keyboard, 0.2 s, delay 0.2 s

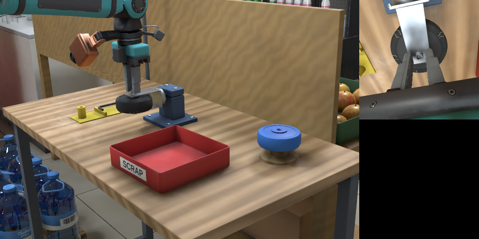R -139 358 1269, 0 100 -1, 63 -1 -77, 21. Camera 481, -1 34 94, 100 4 0

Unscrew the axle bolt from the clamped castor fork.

> e14
